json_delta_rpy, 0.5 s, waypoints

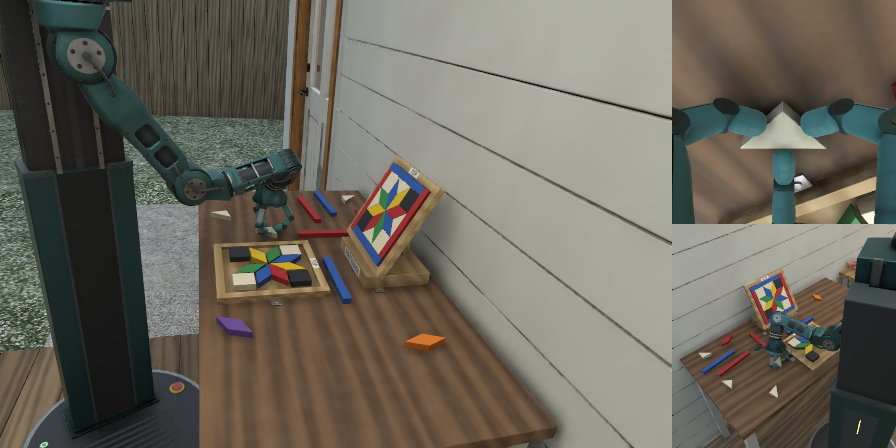R 50 449 829, -1 0 -100, 100 3 -1, 30, tips 0 -24 136, 20 12 136, -20 12 136. Base. Camera 1081 -224 1431, -67 61 -42, 64 76 9

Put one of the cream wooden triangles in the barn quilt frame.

{"arm": {"position": {"x": -0.1, "y": 0.3, "z": 0.4}, "rotation": {"roll": 0.1, "pitch": 0.0, "yaw": 0.0}, "grip": 0.08, "thumb": {"thumb_x": 0.0, "thumb_y": 5.9, "thumb_z": 0.6}, "index": {"index_x": -4.3, "index_y": -2.2, "index_z": -0.2}, "middle": {"middle_x": 5.7, "middle_y": -3.4, "middle_z": 0.7}}}
